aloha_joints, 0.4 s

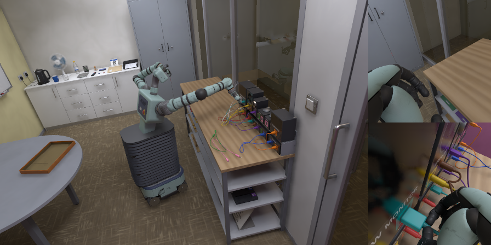R joints 125 69 -107 63 -128 101 -75, 709 -440 134, 46 6 -88, -28 -93 -21, 0, tips 14 32 89, 16 47 92, 5 37 55. L joints 155 121 -100 131 -141 113 -110, 473 400 242, 46 -25 -85, -48 -88 0, 19, tips 14 -17 90, 14 -61 92, 5 -36 62. Torso joints 97. Base. Camera -436 -1845 1013, 35 80 -49, 88 -46 -13
[2.698, 2.117, -1.745, 2.281, -2.456, 1.964, -1.915, 0.23, 0.014, -0.017, 0.090, 0.014, -0.061, 0.092, 0.005, -0.036, 0.062, 2.177, 1.198, -1.863, 1.092, -2.237, 1.759, -1.314, 0.00, 0.014, 0.032, 0.089, 0.016, 0.047, 0.092, 0.005, 0.037, 0.055, 0.097, 0.000, 0.000, 0.000]

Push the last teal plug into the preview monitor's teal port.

[2.699, 2.122, -1.740, 2.286, -2.457, 1.969, -1.919, 0.23, 0.014, -0.017, 0.090, 0.014, -0.062, 0.092, 0.005, -0.036, 0.062, 2.204, 1.225, -1.871, 1.143, -2.254, 1.777, -1.301, 0.19, 0.014, 0.021, 0.090, 0.014, 0.059, 0.091, 0.005, 0.037, 0.061, 0.098, 0.000, 0.000, 0.000]
